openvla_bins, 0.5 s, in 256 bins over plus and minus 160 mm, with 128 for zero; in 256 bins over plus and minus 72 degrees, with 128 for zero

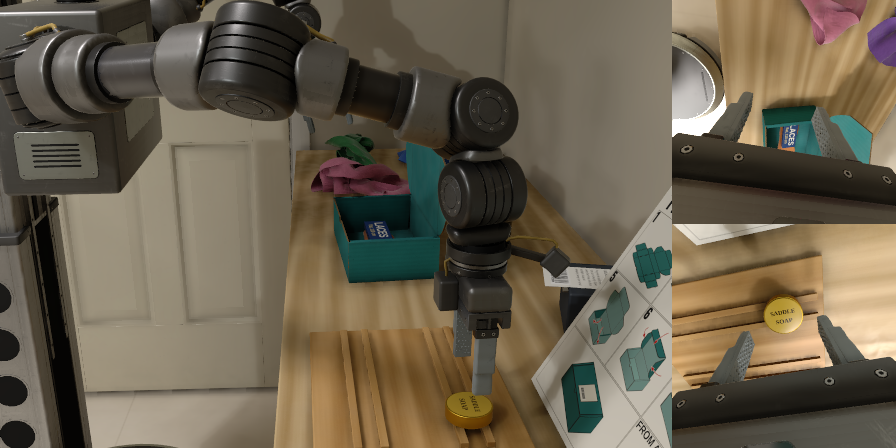R 157 162 880, 1 94 34, 10 34 -94, 75. L -12 -209 1569, 25 90 35, 97 -21 -16, 70. Base. Camera 538, -1 -94 -34

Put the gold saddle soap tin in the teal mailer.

127 145 134 128 128 128 173 128 128 128 128 128 128 162 128 128 128
